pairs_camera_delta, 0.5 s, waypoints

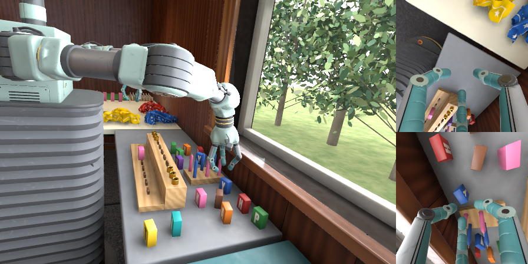R 93 114 786, 5 92 39, -89 -14 44, 33, tips 0 -20 147, 31 18 147, -16 10 146. L -355 -186 1245, -11 95 29, 20 -26 94, 49, tips 0 33 146, 28 -17 147, -28 -17 147. Base. Camera 427, 11 -95 -29

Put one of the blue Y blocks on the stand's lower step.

R: position x=+17 y=+56 z=+17 rotation rx=+1.2 ry=-1.0 rz=-1.4 grip=+1 index index_x=+0 index_y=+0 index_z=+0 middle middle_x=+0 middle_y=+0 middle_z=+0 | L: position x=+0 y=+0 z=+0 grip=+1 thumb thumb_x=+0 thumb_y=+0 thumb_z=+0 index index_x=+0 index_y=+0 index_z=+0 middle middle_x=+0 middle_y=+0 middle_z=+0 | base forward=+0 left=+0 turn_left=+0.0
